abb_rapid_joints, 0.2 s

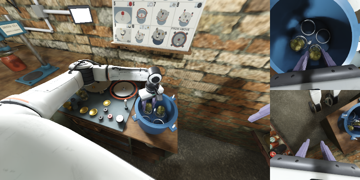R joints 111 60 -93 107 -75 101 -101, 421 -291 287, 0 0 -100, 51 86 0, 50. L joints 75 25 -88 89 77 -86 111, 479 94 63, 0 0 -100, -73 69 0, 56. Torso joints 317. Base. Head 25 46. Camera 143 34 567, 63 29 -72, 42 -91 0
T_ROB_R: MoveAbsJ [111.0,59.6,-93.1,107.2,-75.4,101.1,-100.7], vmax, fine, tool0;
T_ROB_R: g_MoveTo 49.8;
T_ROB_L: MoveAbsJ [75.2,25.0,-87.7,88.7,76.6,-85.6,110.7], vmax, fine, tool0;
T_ROB_L: g_MoveTo 56.3;
Set_torso [316.8];
Set_base [0.0,0.0,0.0];
Set_head [25.0,46.1];

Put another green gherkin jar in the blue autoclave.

T_ROB_L: MoveAbsJ [75.1,25.0,-87.7,88.7,76.4,-85.5,110.7], vmax, fine, tool0;
T_ROB_L: g_MoveTo 67.3;
Set_base [-0.1,0.0,0.0];
